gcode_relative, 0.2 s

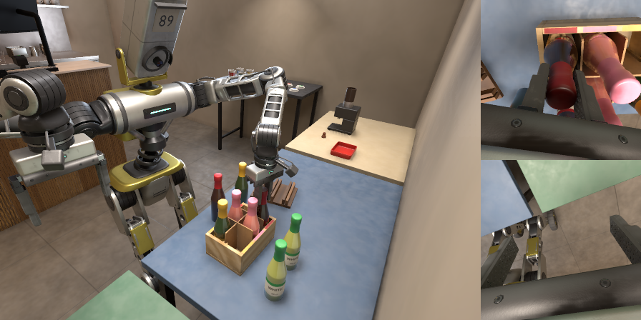R 360 -350 341, 0 0 -100, 0 -100 0, 110. L 477 99 174, 0 1 -100, -16 -99 -1, 28. Base. Camera 847 -430 663, -58 65 -49, 73 68 4

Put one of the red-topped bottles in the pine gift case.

T2 G91 G1 X0.1 Y0.3 Z-4.5 A0.0 B0.0 C0.0 S0.0
